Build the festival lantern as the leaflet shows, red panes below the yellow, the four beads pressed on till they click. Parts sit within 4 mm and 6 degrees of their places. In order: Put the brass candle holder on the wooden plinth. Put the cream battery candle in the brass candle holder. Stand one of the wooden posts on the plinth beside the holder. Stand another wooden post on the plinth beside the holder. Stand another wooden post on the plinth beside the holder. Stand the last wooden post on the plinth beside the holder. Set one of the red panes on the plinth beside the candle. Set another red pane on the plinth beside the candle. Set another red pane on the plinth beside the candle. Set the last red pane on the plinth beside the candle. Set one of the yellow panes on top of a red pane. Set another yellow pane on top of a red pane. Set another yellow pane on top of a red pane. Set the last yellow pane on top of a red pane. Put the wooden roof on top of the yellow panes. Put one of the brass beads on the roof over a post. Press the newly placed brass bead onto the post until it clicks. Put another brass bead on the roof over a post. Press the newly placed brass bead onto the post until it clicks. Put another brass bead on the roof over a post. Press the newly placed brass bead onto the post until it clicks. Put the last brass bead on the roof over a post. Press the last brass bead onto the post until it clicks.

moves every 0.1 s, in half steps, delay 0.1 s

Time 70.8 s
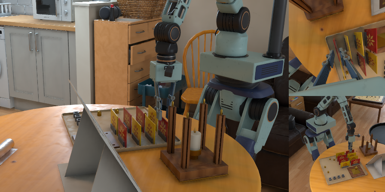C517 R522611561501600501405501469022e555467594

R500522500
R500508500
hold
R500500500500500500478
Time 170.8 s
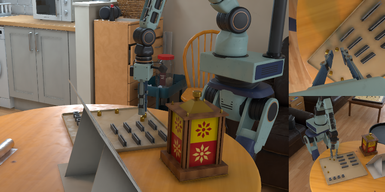C517 R504620603501600500480500402032e534471619

R500528500
R502518501
hold
R500500500
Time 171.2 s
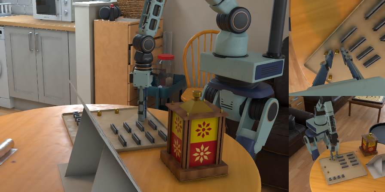C517 R504625603501600500481500402032e531473618

R500500500500502500468
hold
hold
hold
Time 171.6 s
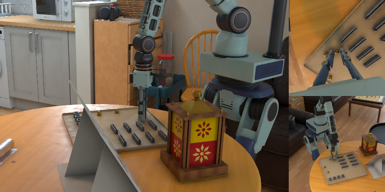C517 R504625603501600500480500402016e531474618

hold
hold
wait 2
R501484498
R504466493
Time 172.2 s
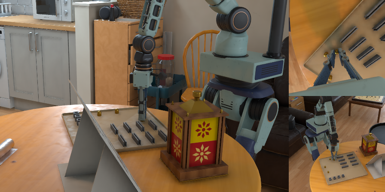C517 R504625603501600500480500402016e532473618

R512444477
R521430459e561454486
R529424443e569452479
R537426431e568458485
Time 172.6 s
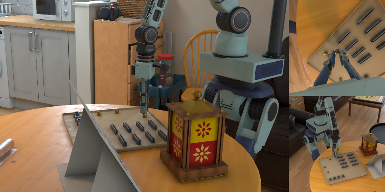C517 R507612596500600500480500402016e544463616

R539428428e564464490
R540430426
R540434422
R541438420
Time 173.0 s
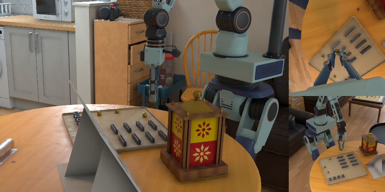C517 R516597581500600501480501402016e557456614

R542438418500500500500
R541440420
R544442417
R544444414
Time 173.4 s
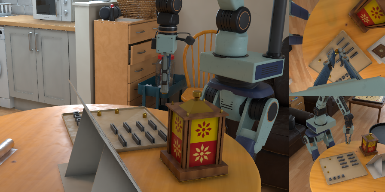C517 R525583563500600501480501402016e566453612

R543448416
R545448413
R546452414
R547456412
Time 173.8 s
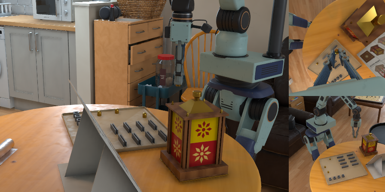C517 R534571545499600501480501402016e570454608

R545460411
R547462407
R549470408
R550478406
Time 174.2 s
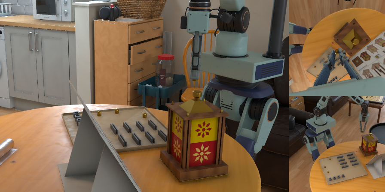C517 R545563525500600501480501402016e571458598

R549496404
R547514407
R537542427
R525560452e507538452
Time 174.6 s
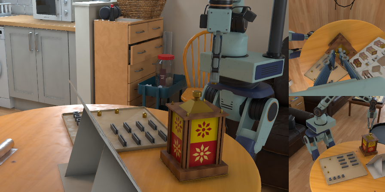C517 R555563505500600502480502402016e571467584

R513560475
R505546491
R500524500
hold
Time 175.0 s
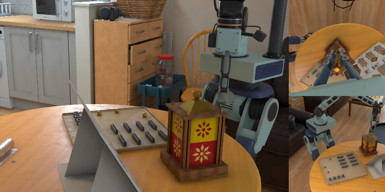C517 R557575500500600501480501402016e572472580

R500502500
R500500500
hold
hold
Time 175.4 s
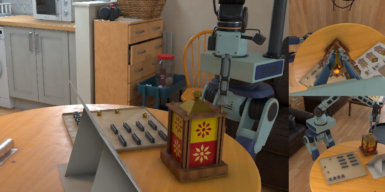C517 R557575500500600501480501402016e572471580

hold
R500510500
R499520502
R499524502
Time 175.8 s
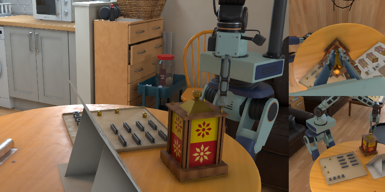C517 R557577501500600501480501402016e571472579

R498520499
R500512500
R500504500
hold
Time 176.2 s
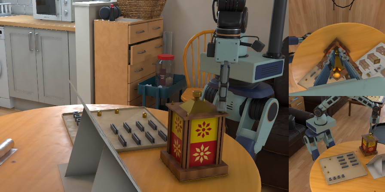C517 R557579500500600501480500402016e571473578

hold
R500504500500500500510
R500504500500500500509
hold
hold
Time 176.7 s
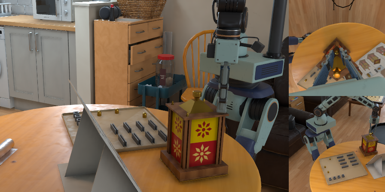C517 R557580500500600501480501402025e571473578

R500490500
R500476500
R500474500500500500475
R500486500
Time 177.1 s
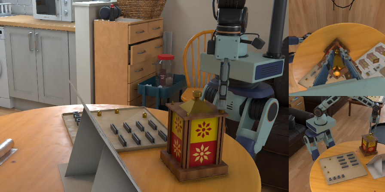C517 R557576501499600500480500402019e571472579

hold
hold
hold
hold
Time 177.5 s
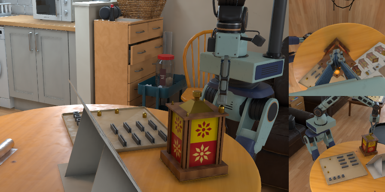C517 R557576500500600501480501402000e571472579

R500506500
R500514500
R500520500
R500526500
R499530502
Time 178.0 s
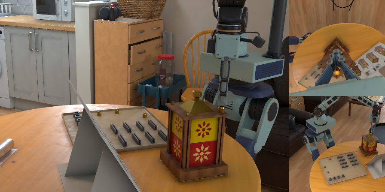C517 R557577500499600500480500402000e571472579

hold
hold
R501520503
R501510503
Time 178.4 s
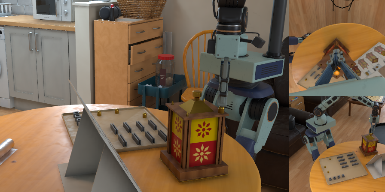C517 R557577500499600500480499402000e571472579

R499502502
R500496500503500499519
R500494500
hold
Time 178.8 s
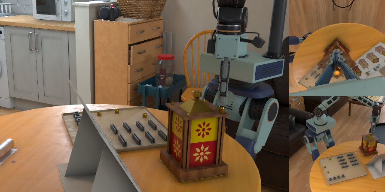C517 R557577500500600501480501402010e571472579

R500498500
R500502500
R500514500
R500526500
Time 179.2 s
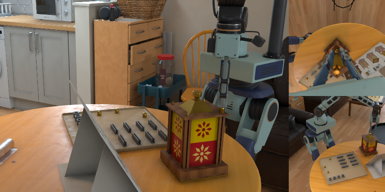C517 R557577500500600501480501402025e571473579

R500520500
R500508500
hold
R500500500500500500475
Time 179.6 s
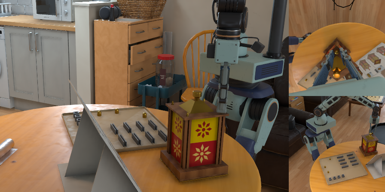C517 R557580500500600501480501402025e571473578

hold
hold
hold
hold
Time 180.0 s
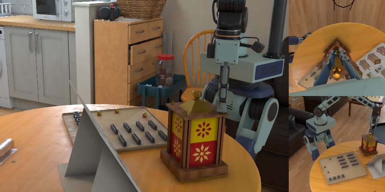C517 R557580500500600501480501402016e571473578

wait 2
R500496500
R500492500
R500490500
R500494500
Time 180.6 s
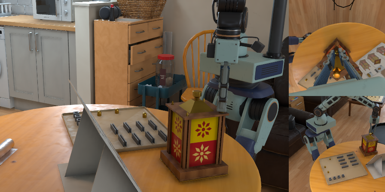C517 R557579500500600501480501402016e571473578

hold
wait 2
R500502500
R500508500500500500512
hold
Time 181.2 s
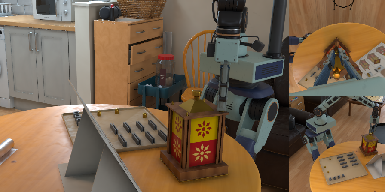C517 R557580500500600501480501402016e571473578

hold
hold
hold
hold
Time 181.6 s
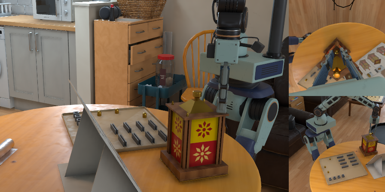C517 R557580500500600501480501402028e571473578

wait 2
R500482500
R499462502
R496446507
R493442519
